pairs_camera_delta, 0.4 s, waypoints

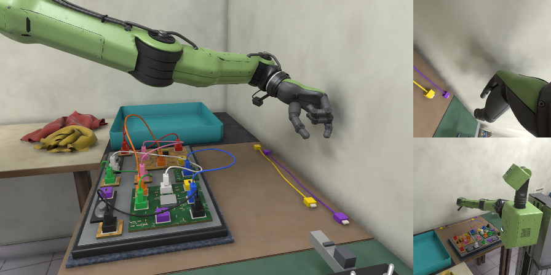R 239 -10 600, 1 82 -57, 100 -4 -4, 16, tips 15 25 124, 15 69 125, 7 43 74, -10 40 66. Base. Camera 359, -1 -95 -32

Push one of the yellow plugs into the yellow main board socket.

position x=+2 y=+105 z=+36 rotation rx=-0.5 ry=-4.3 rz=+0.4 grip=-1 thumb thumb_x=+0 thumb_y=+0 thumb_z=+0 index index_x=+0 index_y=+0 index_z=+0 middle middle_x=+0 middle_y=+0 middle_z=-1 ring ring_x=+0 ring_y=+0 ring_z=+0 | base forward=+0 left=+0 turn_left=+0.0
